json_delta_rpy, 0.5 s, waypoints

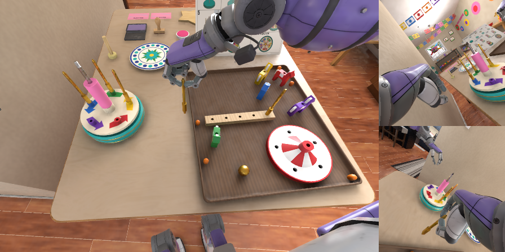R 457 -94 917, 5 7 -100, 49 87 9, 0, tips 18 34 106, 19 53 108, 7 44 64, -10 42 57. L 519 362 909, 43 -24 -87, -76 42 -50, 10, tips 15 -34 125, 21 -60 126, 4 -59 125, -12 -60 122. Base. Head -18 59. Camera 175 -21 1204, 48 -16 -86, -31 -95 0

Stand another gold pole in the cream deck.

{"right": {"position": {"x": 41.7, "y": 195.1, "z": 29.2}, "rotation": {"roll": 0.2, "pitch": -0.8, "yaw": 4.6}, "thumb": {"thumb_x": 0.4, "thumb_y": 2.9, "thumb_z": -1.7}, "index": {"index_x": 0.6, "index_y": -4.2, "index_z": -2.5}, "middle": {"middle_x": 0.0, "middle_y": 0.0, "middle_z": -0.1}, "ring": {"ring_x": 0.0, "ring_y": -0.8, "ring_z": 0.4}}, "left": {"position": {"x": -0.1, "y": -0.2, "z": 0.1}, "rotation": {"roll": -0.1, "pitch": 0.0, "yaw": 0.0}, "thumb": {"thumb_x": -0.1, "thumb_y": 0.3, "thumb_z": -0.2}, "index": {"index_x": 0.0, "index_y": -0.2, "index_z": 0.0}, "middle": {"middle_x": 0.0, "middle_y": -0.3, "middle_z": 0.0}, "ring": {"ring_x": 0.0, "ring_y": -0.4, "ring_z": 0.0}}, "base": {"forward": -0.1, "left": -0.1, "turn_left": 0.0}}
